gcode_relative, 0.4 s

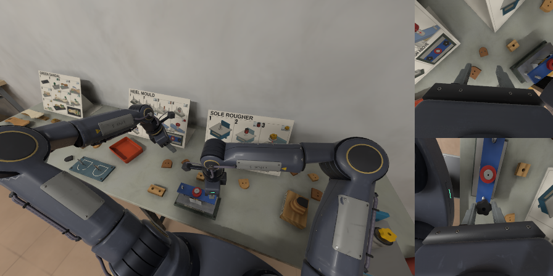R 305 88 161, 0 0 -100, 97 24 0, 34. L 456 336 178, 24 -25 -94, -72 -70 0, 58. Base. Camera 50 26 711, 67 21 -71, 30 -95 0

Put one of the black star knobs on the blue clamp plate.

T1 G91 G1 X-1.0 Y-0.6 Z-16.8 A0.0 B0.0 C0.0 S0.2
